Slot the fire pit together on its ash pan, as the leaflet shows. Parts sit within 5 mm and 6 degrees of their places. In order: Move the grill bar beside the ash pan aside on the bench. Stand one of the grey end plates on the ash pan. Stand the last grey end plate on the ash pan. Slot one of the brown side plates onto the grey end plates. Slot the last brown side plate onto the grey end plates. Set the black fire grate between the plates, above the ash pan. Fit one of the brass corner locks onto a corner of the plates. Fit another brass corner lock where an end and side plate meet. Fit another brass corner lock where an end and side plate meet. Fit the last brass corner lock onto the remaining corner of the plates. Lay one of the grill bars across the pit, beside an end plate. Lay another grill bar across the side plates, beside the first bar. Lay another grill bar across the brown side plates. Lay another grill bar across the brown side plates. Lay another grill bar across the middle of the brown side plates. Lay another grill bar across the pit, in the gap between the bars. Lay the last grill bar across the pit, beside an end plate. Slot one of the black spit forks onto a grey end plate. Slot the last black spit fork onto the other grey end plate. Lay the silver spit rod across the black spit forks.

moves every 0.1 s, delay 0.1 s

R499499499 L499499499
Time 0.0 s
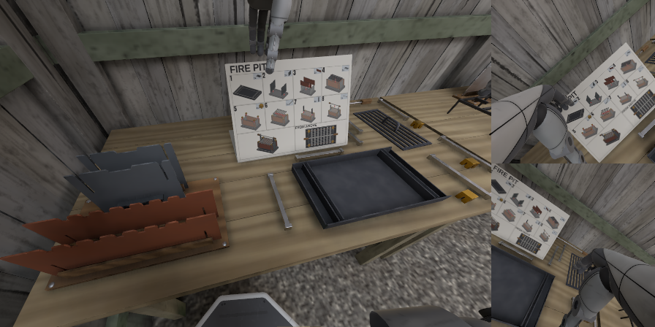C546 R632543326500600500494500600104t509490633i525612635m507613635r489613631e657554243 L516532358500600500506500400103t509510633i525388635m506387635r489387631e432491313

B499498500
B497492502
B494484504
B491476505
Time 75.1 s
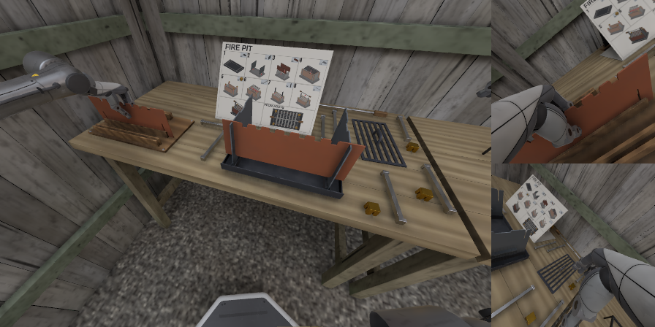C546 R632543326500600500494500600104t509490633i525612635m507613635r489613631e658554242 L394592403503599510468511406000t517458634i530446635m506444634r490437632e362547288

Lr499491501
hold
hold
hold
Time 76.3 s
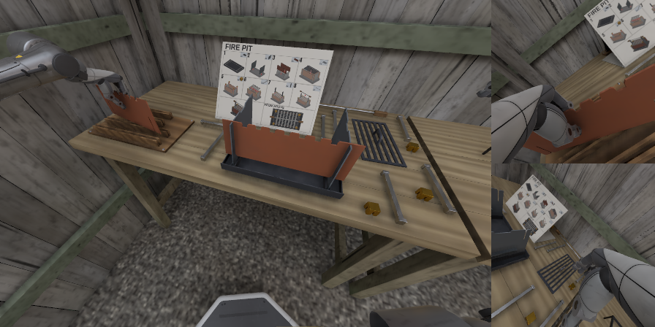C546 R632543326500600500494500600104t509490633i525612635m507613635r489613631e658554242 L393582402503599510468511406000t517458634i529447635m507440636r489426633e363543288

Li492513493m499511494
hold
L501495497m499510495
hold
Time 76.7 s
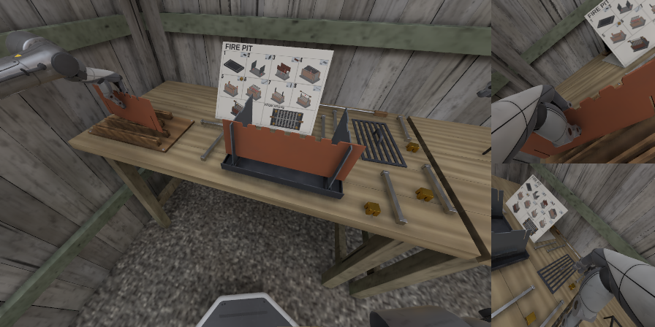C546 R632543326500600500494500600104t509490633i525612635m507613635r489613631e658554242 L394582402503599510468511406000t517457633i526445635m506441635r489425633e363543288

L501495498i495517492m500508496
hold
hold
hold
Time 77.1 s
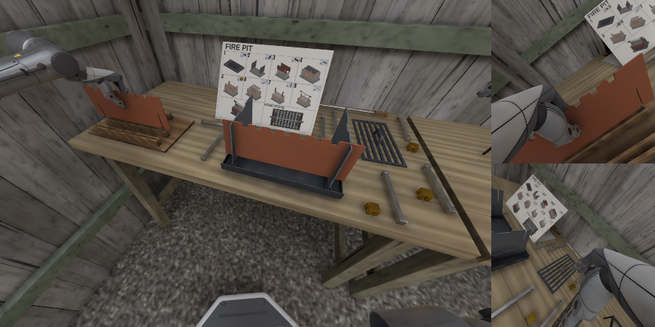C546 R632543326500600500494500600104t509490633i525612635m507613635r489613631e658554242 L394581402503599510468511406000t517457633i519443635m506443635r489425633e363543288

L500485498
L500472498
L500458498
L502450498
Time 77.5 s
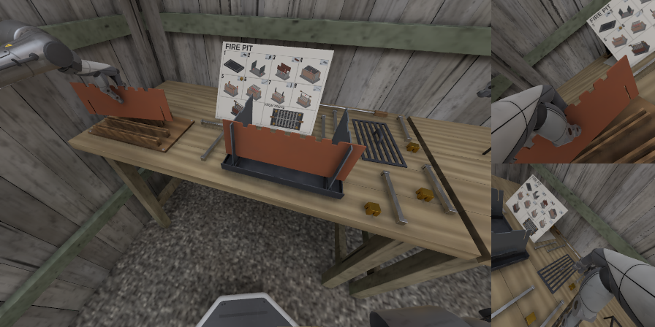C546 R632543326500600500494500600104t509490633i525612635m507613635r489613631e658554242 L394575402504599510468511406000t517456633i518443636m506444634r489425633e364541288

L507445497e509479507
L515446495e511476509
L528454493e511480509
L540465491500499500500e510486509
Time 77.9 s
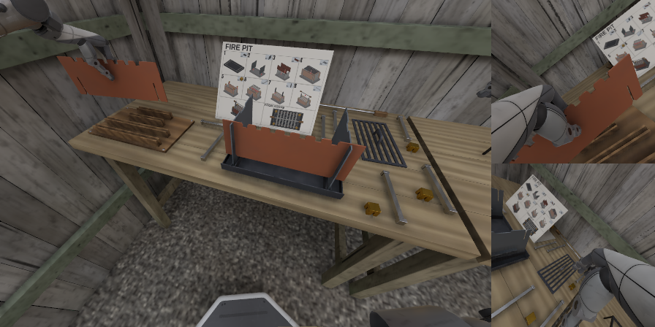C546 R632543326500600500494500600104t509490633i525612635m507613635r489613631e658554242 L398554401503599510468511406000t517456633i518443636m506444634r489425633e366532290

L549477490e509490508
L552486489e510493511
L553490488500499500500e511495512
L553491488e513494514
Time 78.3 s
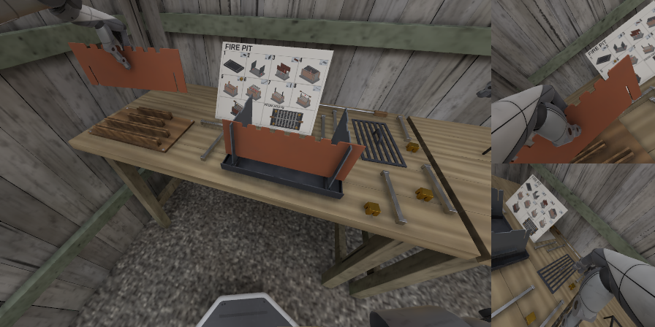C546 R632544326500600500494500600104t509490633i525612635m507613635r489613631e658554242 L419546397503599510469511406000t517456633i518443636m506443634r489425633e370528293

L553491488e515494516
L553491488e517494518
L553492488500499500500e520492519
L553491488e522492520
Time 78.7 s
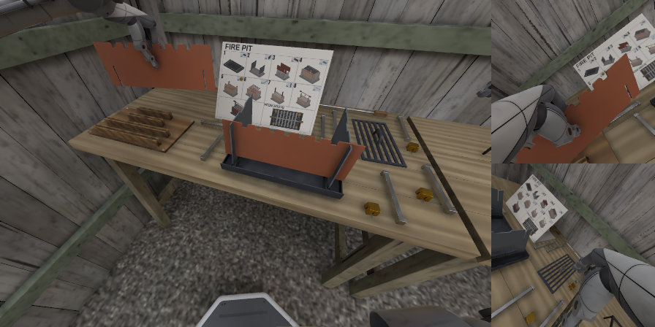C546 R632544326500600500494500600104t509490633i525612635m507613635r489613631e658554242 L442544393503599510470511405000t517456633i518443636m506444634r489425633e375525299

L553491488e524492520
L552491488500500499500e527492521
L552492489500499499500e529492521
L552491488e532491521
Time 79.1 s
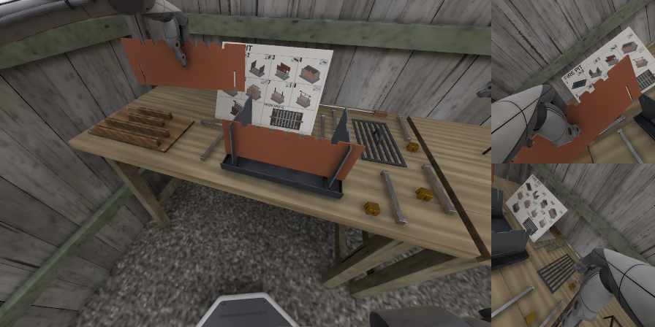C546 R632544326500600500494500600104t509490633i525612635m507613635r489613631e658554242 L464542388503599510471511405000t517456633i518443636m506444634r489425633e385522307

L553490488e534490520
L552491488500499500500e537490520
L552491488e538490518
L552491488e540490516
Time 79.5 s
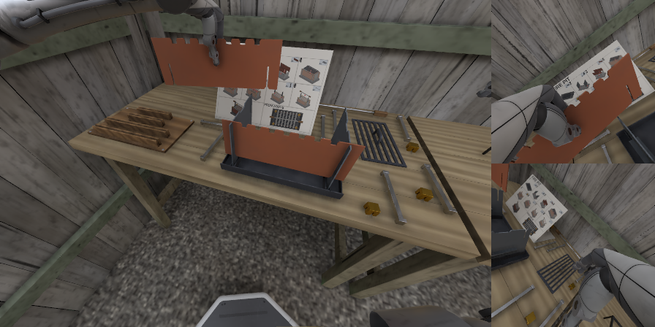C546 R632544326500600500494500600104t509490633i525612635m507613635r489613631e658554242 L487540384503599510473510404000t517456633i518443636m506443634r489425633e399518315

L552491488e543490515
L552491488500499500500e545490513
L551491488e546489510
L551491488501499500500e547490508
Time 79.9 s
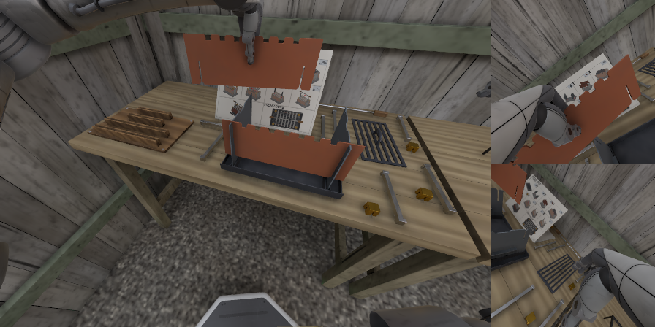C546 R632544326500600500494500600104t509490633i525612635m507613635r489613631e657554242 L510538379502600510473510404000t517456633i518443636m506444634r489425633e416513321

L552491488e549491506
L551492488e549492503
L545501489500499499500e543499503
L536511491e535504503
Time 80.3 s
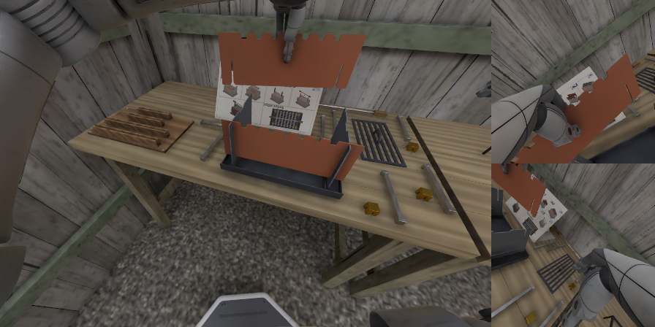C546 R632544326500600500494500600104t509490633i525612635m507613635r489613631e657554242 L532536375502599510474510404000t517456633i518443636m506444634r489425633e436509323

L520517495e520509504
L507517497e507510504
L499509498e502506503
L498501498
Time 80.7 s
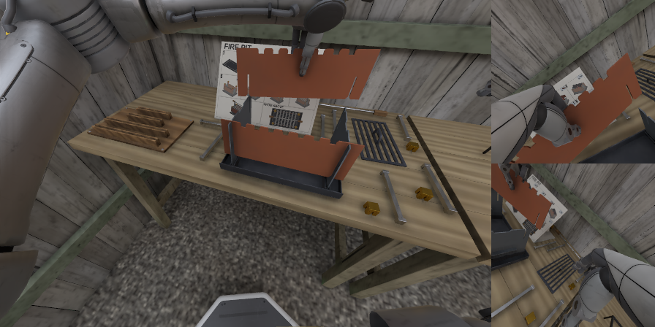C546 R632543326500600500494500600104t509490633i525612635m507613635r489613631e657554242 L541544373502599510475510404000t517456633i518443636m506443634r489425633e445512325

hold
hold
hold
hold
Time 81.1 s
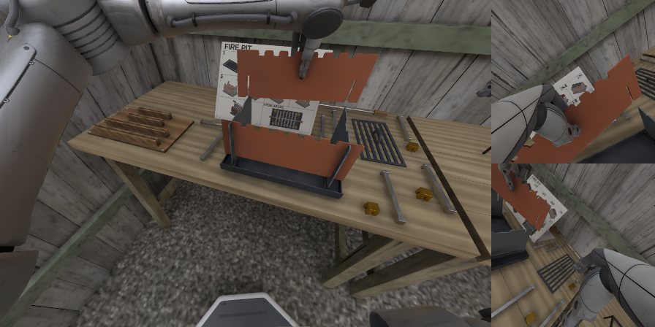C546 R632544326500600500494500600104t509490633i525612635m507613635r489613631e657554242 L541545373503599510475510404000t517456633i518443636m506443634r489425633e445513325

L497495499
L496496499
hold
L498496498
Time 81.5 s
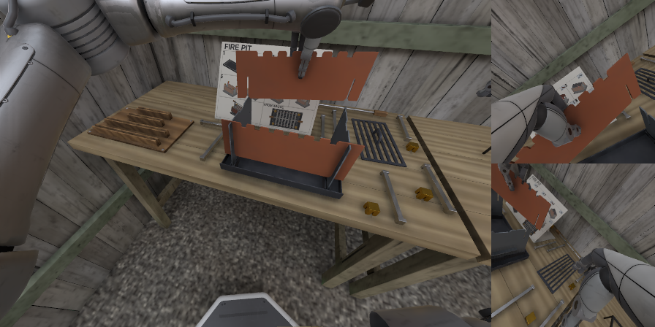C546 R632544326500600500494500600104t509490633i525612635m507613635r489613631e657554242 L540545373503599510475510404000t517456633i518443636m506444634r489425633e445513325

hold
hold
L499495498501503500500
L499495498501506501500
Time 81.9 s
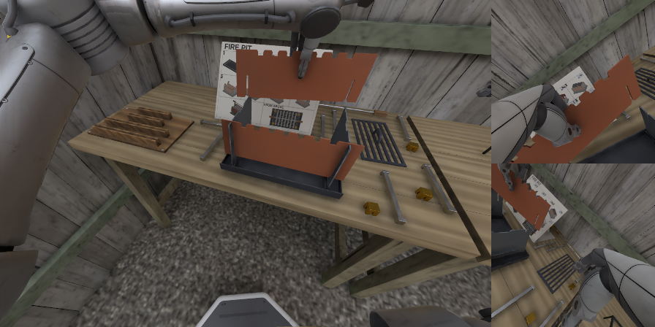C546 R632544326500600500494500600104t509490633i525612635m507613635r489613631e657554242 L540545373503599510474510404000t517456633i518443636m506444634r489425633e444513325

L498495498500508501500
L499496498500509500500
L499496498500509500500
L499496498500509500500
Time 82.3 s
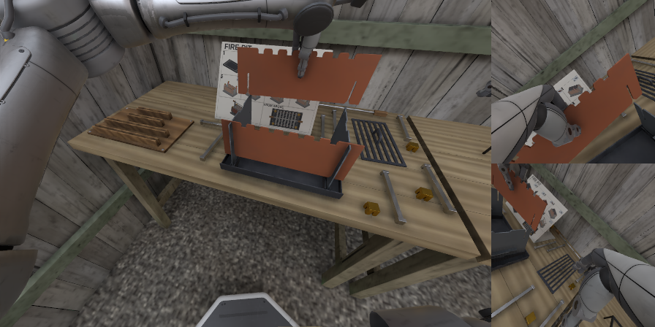C546 R632544326500600500494500600104t509490633i525612635m507613635r489613631e657554242 L540544373503599510463510408000t517456633i518443636m506443634r489425633e442514325

L498495498500508500500
L498496498500506500500
L499496498500504500500
hold
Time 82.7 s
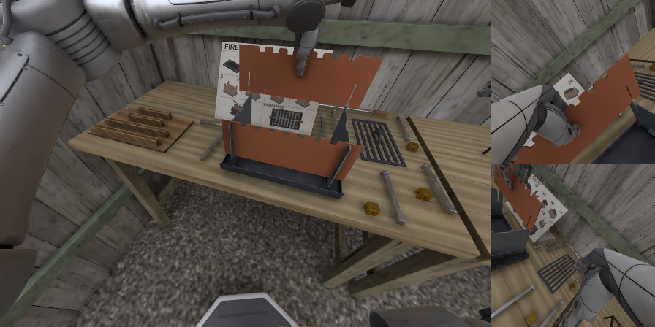C546 R632544326500600500494500600104t509490633i525612635m507613635r489613631e657554242 L540544373503599510453510412000t517456633i518443636m506444634r489425633e440515326

L499496498
hold
hold
hold
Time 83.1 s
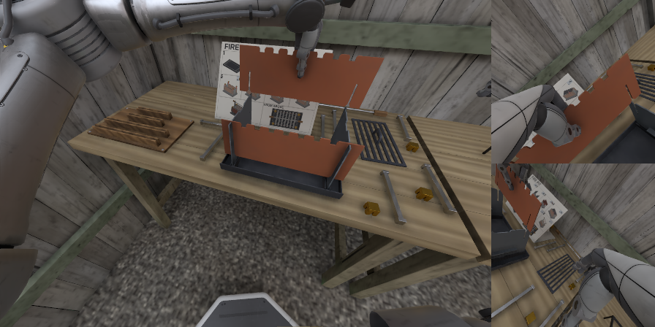C546 R632544326500600500494500600104t509490633i525612635m507613635r489613631e657554242 L540544373503599509453510413000t517456633i518443636m506444634r489425633e440515326

hold
L499496497
hold
hold
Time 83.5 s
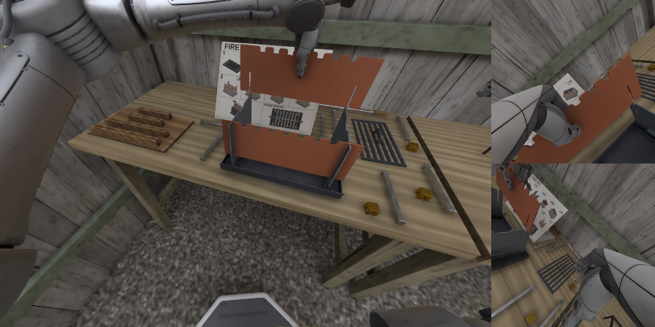C546 R632544326500600500494500600104t509490633i525612635m507613635r489613631e657554242 L540544373503599509453510412000t517456633i518443636m506443634r489425633e440515326

hold
L500501498500499499500
L500507498
L500510498
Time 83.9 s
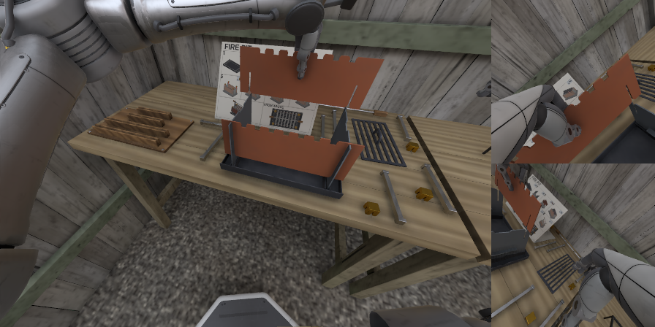C546 R632544326500600500494500600104t509490633i525612635m507613635r489613631e657554242 L541546373504599509453510412000t517456633i518443636m506444634r489425633e440516326

L499507498
L499503498
hold
hold
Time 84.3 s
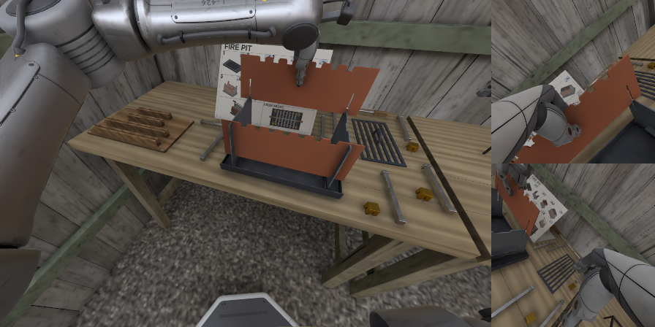C546 R632544326500600500494500600104t509490633i525612635m507613635r489613631e657554242 L541550373504599509453510412000t517456633i518443636m506444634r489425633e439519327

hold
L498504498e501502501
L498514497e499507502
L498522497e499513504
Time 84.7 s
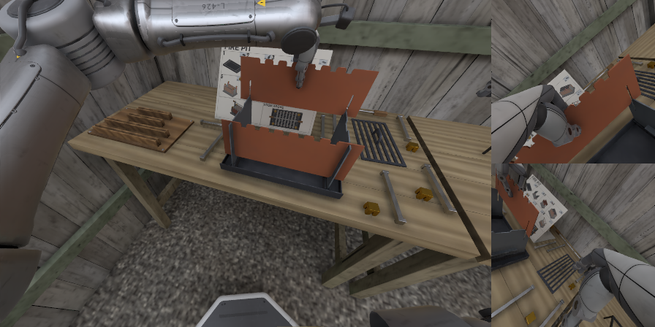C546 R632544326500600500494500600104t509490633i525612635m507613635r489613631e657554242 L541552373504599509453510412000t517456633i518443636m506444634r489425633e439519327

L498524497e500516505
L498521497e499514504
L498515497e500511503
L498507497e501506502
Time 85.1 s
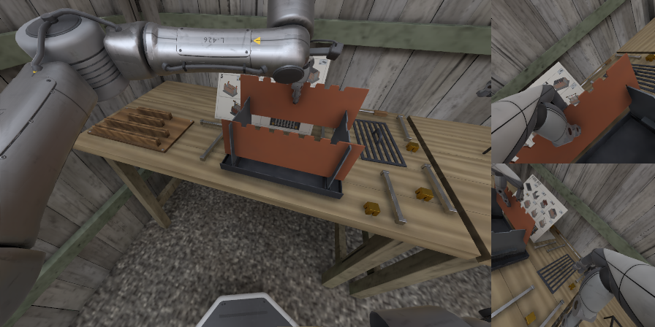C546 R632544326500600500494500600104t509490633i525612635m507613635r489613631e657554242 L540563372504599509453510412000t517456633i518443636m506444634r489425633e438525329

Le502502501
hold
hold
L499503498
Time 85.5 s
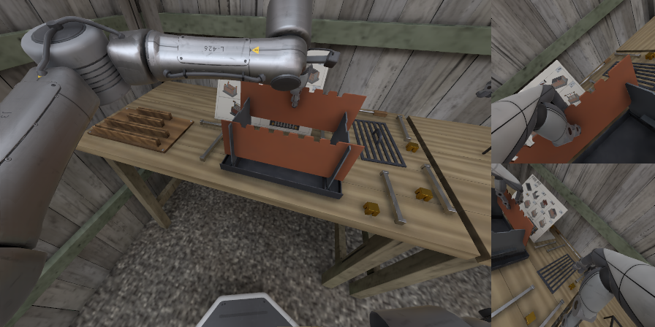C546 R632544326500600500494500600104t509490633i525612635m507613635r489613631e657554242 L540565372504599509453510412000t518456633i518443636m506443634r489425633e437527329

L499511498
L499518498
L499520498
L499518498e501511502
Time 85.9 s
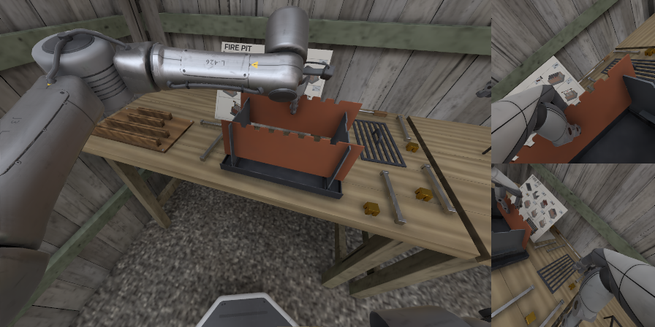C546 R632544326500600500494500600104t509490633i525612635m507613635r489613631e657554242 L540572372504599509453510412000t518456633i518443636m506443634r489425633e437531330

L499513498e501507501
L499505498
hold
hold
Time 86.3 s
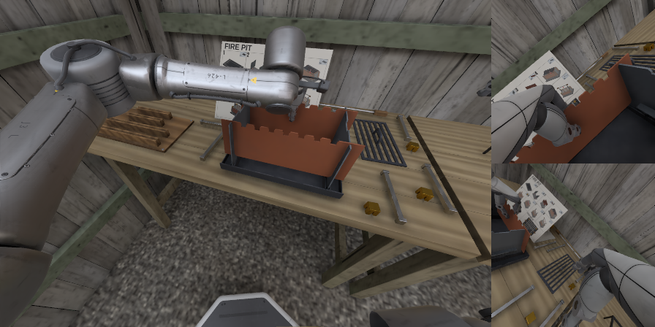C546 R632543326500600500494500600104t509490633i525612635m507613635r489613631e657554242 L540577372504599510453510412000t518456633i518443636m506443634r489425633e437534331

hold
L499500498t503487495i501510497m500503499
Lt500499500i500500501m500501500
Lt500501500m500499500r500499500
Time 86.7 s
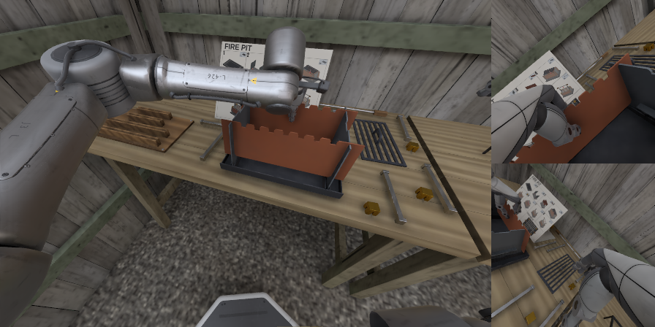C546 R632543326500600500494500600104t509490633i525612635m507613635r489613631e657554242 L540577372504599510453511412000t518456633i518442636m506443634r489425633e437534331

L499500499i500500499
Lt500501499i499500499m500499499r500498500
Lt500501500i500499500m500499500
Lt499505500i500494500m500495500r500496499
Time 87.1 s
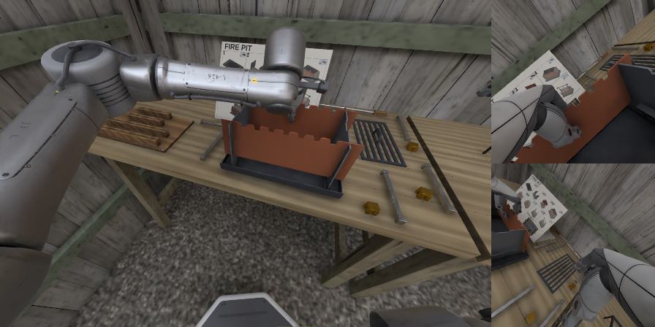C546 R632543326500600500494500600104t509490633i525612635m507613635r489613631e657554242 L540577372504599509453510412001t517458633i518441636m506441634r489424633e437534331

Lt498510501i502491500m500491501r500495499
Lt498512501i503487501m500489501r500493499
Lt498512501i503489500m500488501r500492499
Lt498511500i502489499m500491500r500491499
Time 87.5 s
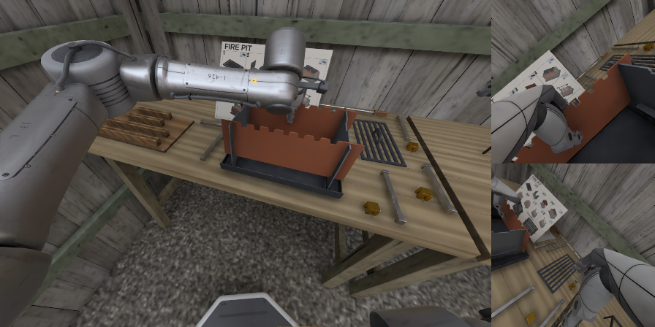C546 R632543326500600500494500600104t509490633i525612635m507613635r489613631e657554242 L540577372504599509453510412023t515469634i521430637m506430635r489417632e437534331

Lt499506500i503493499m500493500r500495500
Li503496500r500499500
Lr500502500
Lr500503500
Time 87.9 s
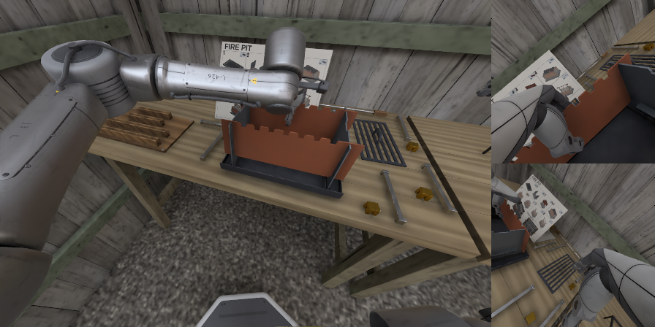C546 R632543326500600500494500600104t509490633i525612635m507613635r489613631e657554242 L540577372504599509453510412039t514477634i524421636m506422635r489411631e437534331

L499498499
Lr500503500
L499498499
L499493499r500503500
L499485498r500503500
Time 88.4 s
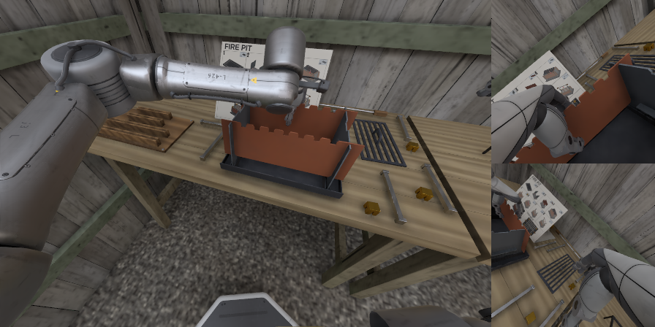C546 R632543326500600500494500600104t509490633i525612635m507613635r489613631e657554242 L540577372504599509453510412039t514477634i525422636m506422635r489415631e437534331

L499475498r500503500
L499466499500500500500r500503500
L499462499r500503500
L499462498e504475494
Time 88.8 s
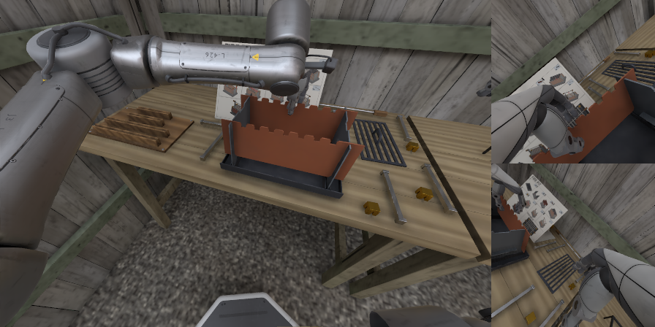C546 R632543326500600500494500600104t509490633i525612635m507613635r489613631e657554242 L540566372504599509453510412039t514477634i525422636m506422635r489419631e437529330

L499467499e505479495
L499474499
L499483499
hold
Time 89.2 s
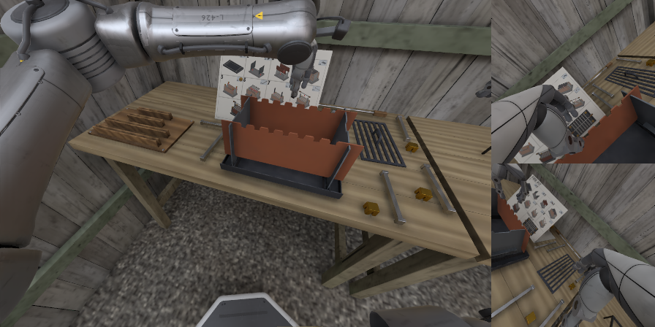C546 R632544326500600500494500600104t509490633i525612635m507613635r489613631e657554242 L540554372504599509454510412039t514477634i525422636m506422635r489420631e438521328

hold
hold
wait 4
R499497499 L499498499
R499493499e500494500 L499494499e503495500
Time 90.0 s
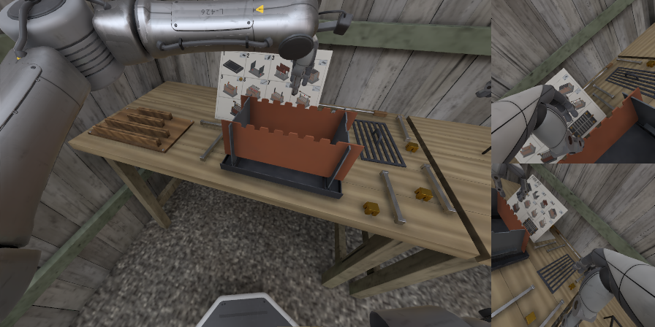C546 R632544326500600500494500600104t509490633i525612635m507613635r489613631e657554242 L540553372504599509454510412039t514477634i525422636m506422635r489420631e438520328

R499487498e500488500 L499488499e502489500
R499482498e500483500 L499481499e502483500
R498477498e500479501 L499477498e503480500
R498474499e500476502 L499474498e503479500
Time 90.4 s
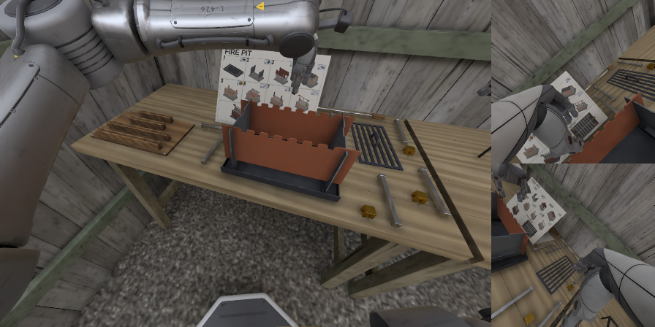C546 R632543326500600500494500600104t509490633i525612635m507613635r489613631e657555242 L540552372504599509454510412039t514477634i525422636m506422635r489420631e439520327

R499476499e500477501 L498476499e503480500
R499480499e500480500 L498480499e502482501
R499479498e500480500 L499479499e502481501
R499477498e500478500 L499477499e503479501
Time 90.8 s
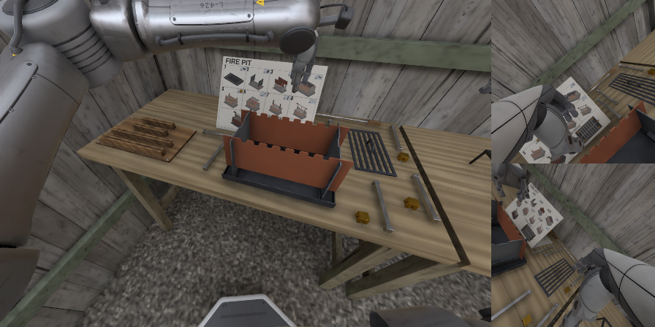C546 R632542326500600500494500600104t509490633i525612635m507613635r489613631e657554243 L540551372504600509454510412039t514477634i525422636m506422635r489420631e439520327

R499477498e500478500 L499477499e503479500
R499479499e500480500 L499479498e503481500
R499481499e500481500 L499481499e502483501
R499478499e500479500 L499478499e502480501
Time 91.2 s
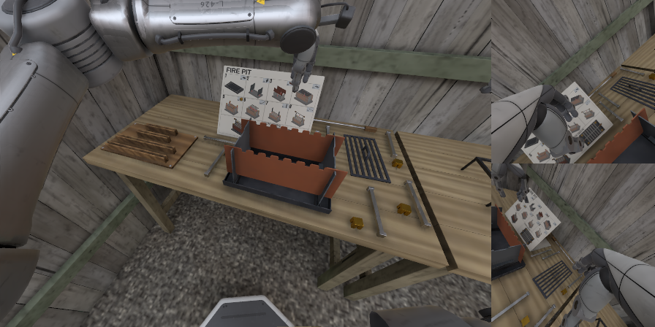C546 R632542326500600500494500600104t509490633i525612635m507613635r489613631e657553243 L540551372504599509454510412039t514477634i525422636m506422635r489420631e439519327

R498477499e500478500 L499478499e502479501
R498475498e500476500 L499476498e502478500
R499478498e500478500 L498478498e502480500
R499480498e500480500 L498479498e502482500
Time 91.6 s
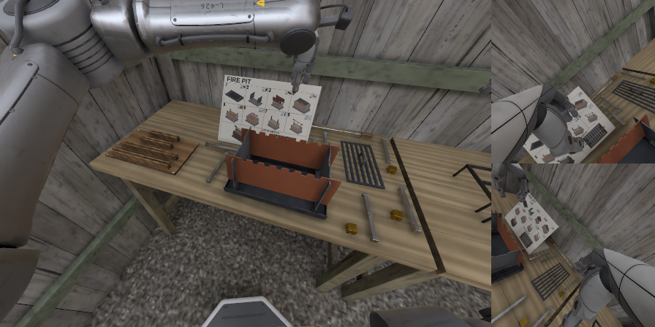C546 R632542326500600500494500600104t509490633i525612635m507613635r489613631e657554242 L540551372504599509454510412039t514477634i525422636m506422635r489420631e439520327

R499481499e500482501 L499481499e503483501
R499480499e500480501 L499480499e503482501
R499482499e500482499 L499482499e502482501
R498486498e500486498 L499487498e502485502
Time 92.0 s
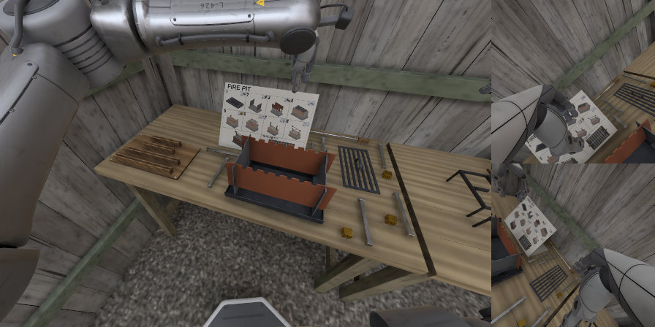C546 R632542326500600500494500600104t509490633i525612635m507613635r489613631e657554242 L540551372504600509454510412039t514477634i525422636m506422635r489420631e439520327

L499493498
hold
hold
R499497499
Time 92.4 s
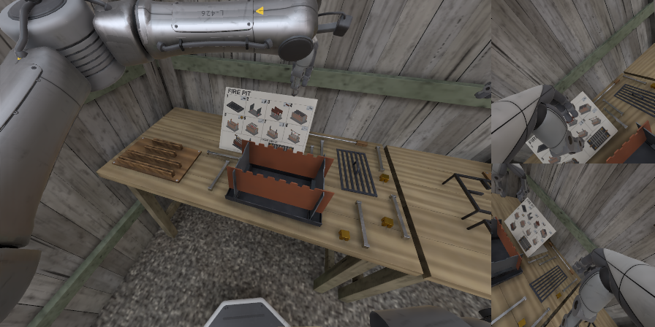C546 R632544326500600500494500600104t509490633i525612635m507613635r489613631e657554242 L540553372504599509454510412039t514477634i525422636m506422635r489420631e438520328

hold
R499498498t500501500m500499500r500499500 L498498498
R499505503500497500500t501504501i500496501m500496500r500496500
R498514510500493500500t501507501i500493501m500493500r500493500
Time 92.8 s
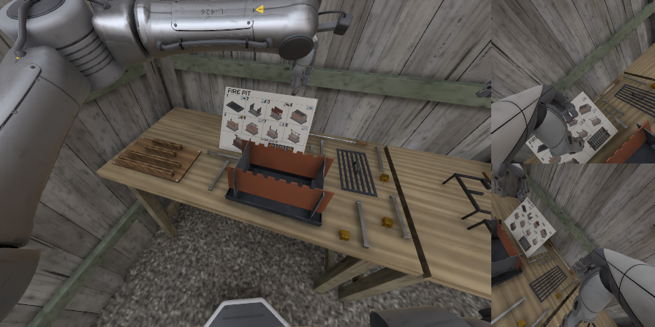C546 R632544326500600500494500600104t509491633i525612635m507612635r489612631e657554242 L540553372504599509454510412039t514477634i525422636m506422635r489420631e438520328

R498525518500489500500t501509500i500490500m500490500r500491500
R498534523500486500500t502510500i500490499m500489500r500490500
R498539527501483500500t502510500i500491499m500489500r500489500
R498542529501482500500t502510500i500491500m500490500r500489500
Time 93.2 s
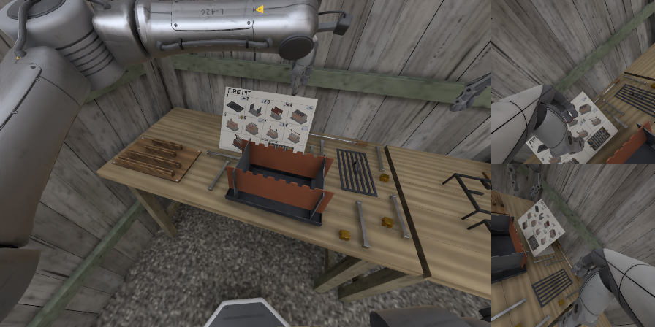C546 R631556335500600499476501597080t511502634i525599635m506600635r489601631e657557243 L540553372504599509454510412039t514477634i525422636m506422635r489420631e438520328

R497543530501482500500t502510500i500490500m500490500r500489500
R497544530501481500500t502510500i500489500m500489500r500489500
R497543530502481500500t502510500i500489500m500489500r500489500
R497543530502481500500t502510500i500490500m500489500r500490500
